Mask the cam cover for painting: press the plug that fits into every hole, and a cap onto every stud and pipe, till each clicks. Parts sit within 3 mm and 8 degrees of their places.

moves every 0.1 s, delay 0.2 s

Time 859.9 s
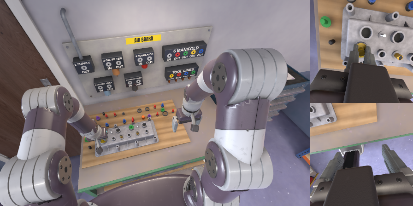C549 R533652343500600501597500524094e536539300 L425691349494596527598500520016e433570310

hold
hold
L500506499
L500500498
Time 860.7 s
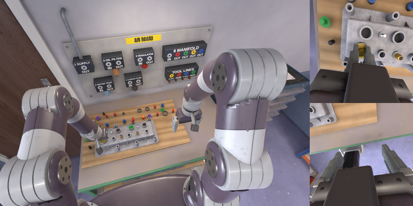C549 R533652343500600500597500524094e536539300 L425692348494596527598500520016e433570309

hold
hold
L500498499500500500515
hold
hold
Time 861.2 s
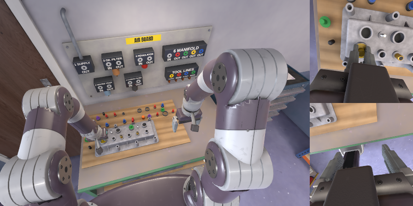C549 R533652343500600501597500524094e536539300 L425692349494596527598500520016e433571310

hold
hold
Re500500500 Le498499505
hold
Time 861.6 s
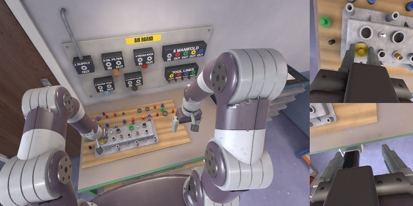C549 R533652343500600501597500524094e536539300 L425692349494596527598500520031e433570310

hold
hold
L500497499500500500495
L498489499499500500500
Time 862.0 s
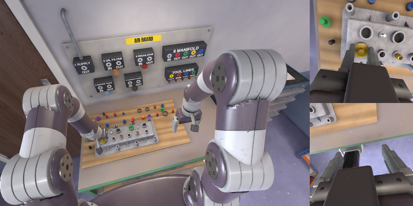C549 R533652343500600501597500524094e536540300 L425692349494596527598500520031e433570311

L495482500498500500500
L491485502497500499500
L487493502497499500500
L484498502497499500500
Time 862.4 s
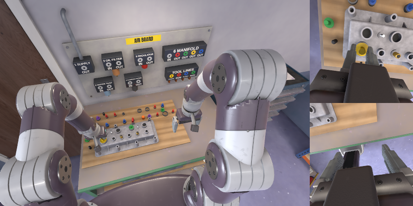C549 R533652343500600501597500524094e536540300 L424687349494597526598500520026e432567309

L485498503497499499500
L486498503497498499500
L487498503498498499500
L485499502497498499500
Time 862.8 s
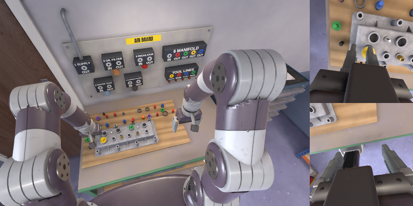C549 R533652343500600501597500524094e536540300 L418686350495598521598501522026e429567309

L473502505495498499500
L459508508492497498500
L457518509490498498500
L464528508490500497500
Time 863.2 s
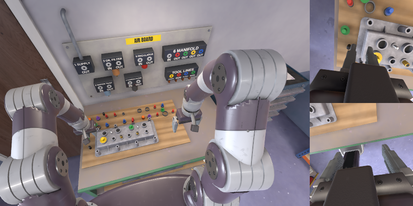C549 R533652343500600501597500524094e536540300 L408687353496599514597500525026e424569310

L478528504492502498500
L491522501495502499500
L499512499498502500500
hold
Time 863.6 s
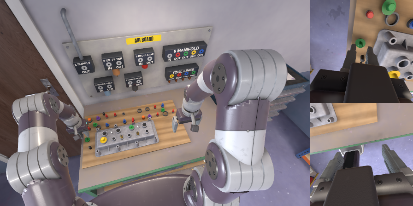C549 R533652343500600501597500524094e537540300 L396698355500600501597500524026e415583315

L501500499
hold
hold
hold
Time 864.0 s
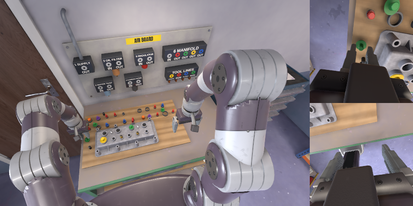C549 R533652343500600501597500524094e536540300 L396700355500600500597500523026e414587316

L501499499
L502499499
hold
hold
hold
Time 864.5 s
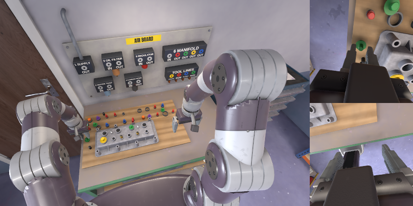C549 R533652343500600501597500524094e536540300 L396700355500600500597500523026e414587316

L499506499
L499512498
L499514498
L500512499
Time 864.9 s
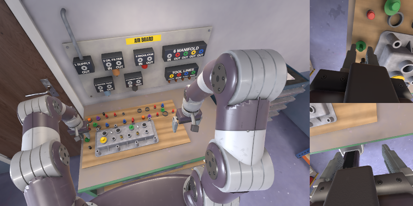C549 R533652343500600501597500524094e536540300 L396701355500600500597500523026e414588317

L501507499
L501502499
hold
L500499499500500500474
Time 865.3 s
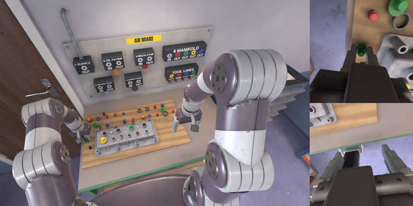C549 R533652343500600501597500524094e537540300 L396706355500600500597500523026e413592317

hold
hold
hold
L501497499
L501488499500499500500
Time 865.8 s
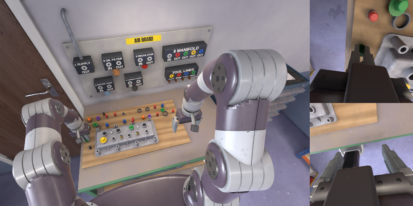C549 R533652343500600501597500524094e536540300 L396706355500600500597500523012e413592317

L502476500500498500500
L510463501500498500500
L520456502500498500500
L534462504500501500500
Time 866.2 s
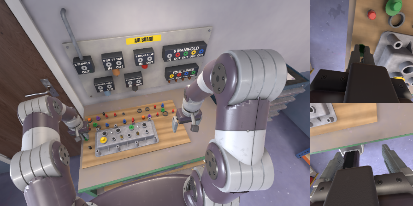C549 R533652343500600501597500524094e537540300 L396700355500600500597500525012e414588316

L545474506499503500500
L551487507499505500500
L548495506500505499500
L536502504
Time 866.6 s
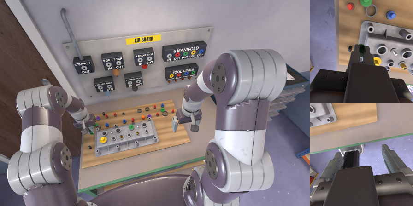C549 R533652343500600501597500524094e536540300 L411686358499600500597501523012e423575315

L522505502500501499500
L509504501
hold
L500500499
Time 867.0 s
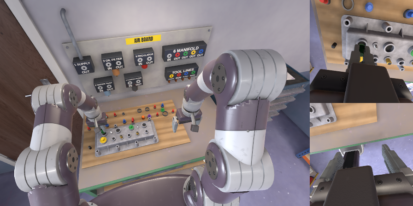C549 R533652343500600501597500524094e536540300 L424687359500600500598500519012e432574316

hold
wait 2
L500502499
L500505498
L500508498
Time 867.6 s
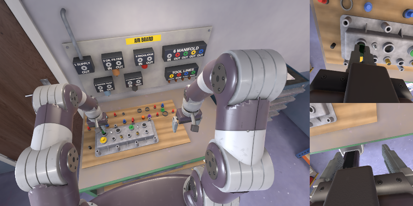C549 R533652343500600501597500524094e536540300 L424687359500600500598500519012e432575317

L500508499
L500509500
L500511499
L500515499
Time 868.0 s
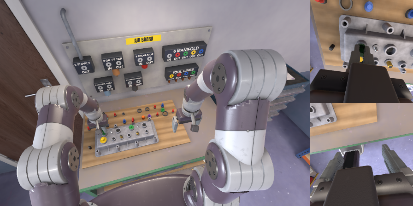C549 R533652343500600501597500524094e536540300 L424691359500600500598500519012e432577318

L500517499
L500517499
hold
hold
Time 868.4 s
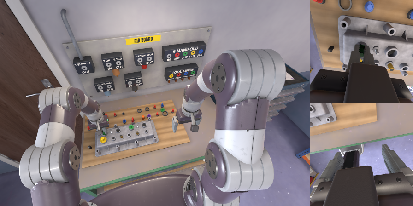C549 R533652344500600501597500524094e536540301 L424693360500600500598500519012e431580320

L500505499
L500499499
L500498499
hold
hold
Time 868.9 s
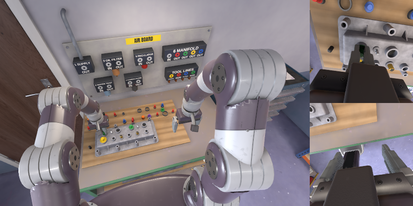C549 R533652343500600501597500524094e536540300 L424693359500600501598500519012e432579319

hold
hold
L500498499500500500515
hold
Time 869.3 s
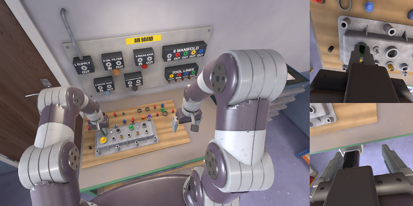C549 R533652343500600501597500524094e536540300 L424693359500600500598500519012e432579319

hold
hold
L500498499
L499489501
L494481505501500500500
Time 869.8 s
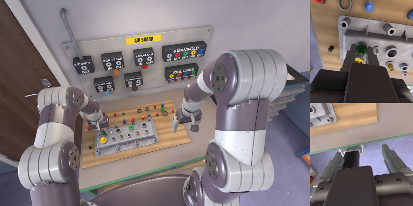C549 R533652343500600501597500524094e536540300 L424693359500600500598500519027e432579319

L481484517503499500500
L468492530505498501500
L460501537505497501500
L460508538505497501500
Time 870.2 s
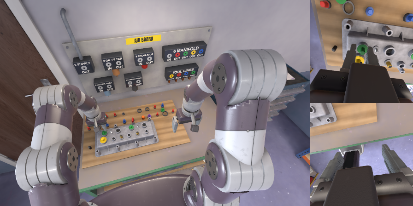C549 R533652343500600501597500524094e536540300 L421688363500600502598500520027e430576317

L465518533506499502500
L472525526506500502500
L483526515505500502500
L493520506504501502500
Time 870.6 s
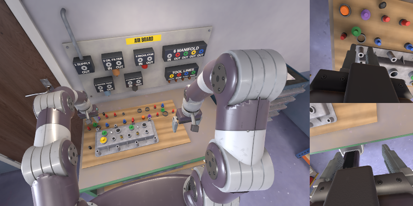C549 R533652343500600501597500524094e537540300 L406691377499600509597499523027e422588321

L499511501
L500504499
hold
hold
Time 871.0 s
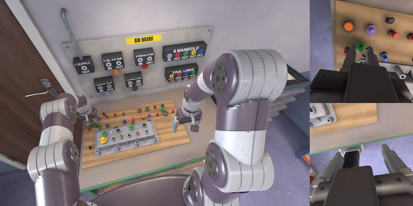C549 R533652343500600501597500524094e537540300 L401699382497599513598500522027e420598323

L501505498
L501511498
L501513498
L500511499
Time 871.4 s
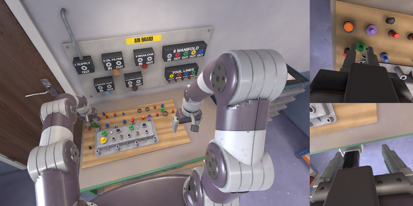C549 R533652343500600501597500524094e536540300 L401700382497599514598500522027e420598323

hold
hold
L501499499
L501499499500500500473
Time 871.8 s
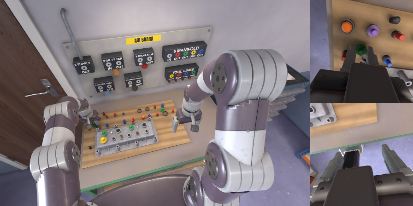C549 R533652343500600501597500524094e536540300 L401705381497599514598500522027e420602323

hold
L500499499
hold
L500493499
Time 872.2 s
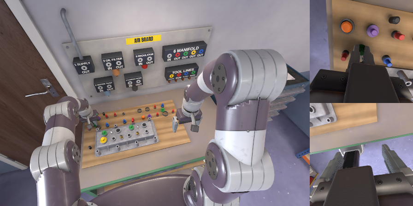C549 R533652343500600501597500524094e536540300 L401705381497599514598500522012e420602324

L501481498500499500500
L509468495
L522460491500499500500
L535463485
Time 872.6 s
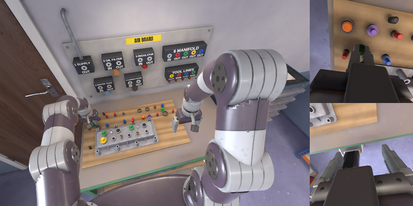C549 R533652343500600501597500524094e537540300 L401703381497599514598500522012e420599323

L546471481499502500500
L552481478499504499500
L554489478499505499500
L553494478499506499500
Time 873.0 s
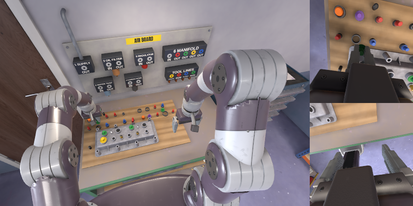C549 R533652343500600501597500524094e536540300 L411689377496599514597501523013e428582320

L552497478499506499500
L544500481500505499500
L529504487500503500500
L516505493
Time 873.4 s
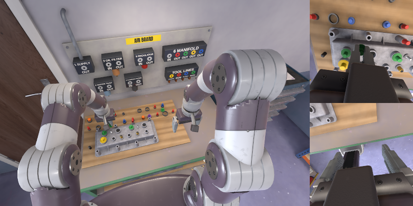C549 R533652343500600501597500524094e536540300 L436685368498599514599500515012e440573316

hold
hold
L500499499
hold
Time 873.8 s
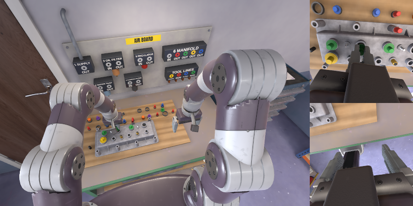C549 R533652343500600501597500524094e536540300 L444686364498599514599501512012e445572316

L500499499502501500500
L500498498506500500500
L500498498507500501500
hold
